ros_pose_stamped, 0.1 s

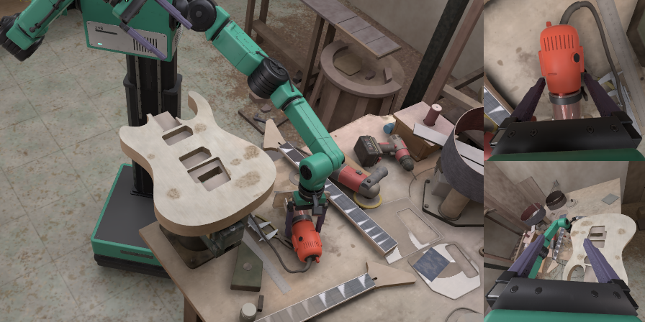R 352 189 560, 17 84 -51, 73 -46 -50, 80. L 427 584 39, 17 6 -98, 33 -95 0, 80. Camera 1297 420 1263, -66 -3 -75, -15 98 10
right_pose: {position: {x: 0.3522, y: 0.1894, z: 0.5601}, orientation: {x: -0.811, y: -0.316, z: -0.267, w: 0.414}}
right_gripper: {position: 0.0800}
left_pose: {position: {x: 0.4265, y: 0.5837, z: 0.0387}, orientation: {x: -0.982, y: -0.165, z: -0.090, w: 0.015}}
left_gripper: {position: 0.0797}

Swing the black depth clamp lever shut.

right_pose: {position: {x: 0.3531, y: 0.1910, z: 0.5597}, orientation: {x: -0.811, y: -0.316, z: -0.267, w: 0.414}}
left_pose: {position: {x: 0.4265, y: 0.5844, z: 0.0416}, orientation: {x: -0.982, y: -0.164, z: -0.086, w: 0.024}}
left_gripper: {position: 0.0800}
